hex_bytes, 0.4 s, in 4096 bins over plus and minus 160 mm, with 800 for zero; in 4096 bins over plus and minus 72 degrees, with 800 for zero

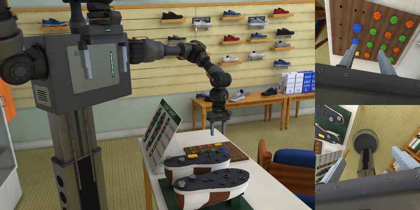R -145 86 661, 0 100 0, -65 0 -76, 110. L 297 514 1184, -1 100 0, -98 -1 -19, 51. Base. Camera 1442, -1 28 96, 100 5 0

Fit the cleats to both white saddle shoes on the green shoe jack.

8008008008008008000004C0658A8A8048047F9896800800800
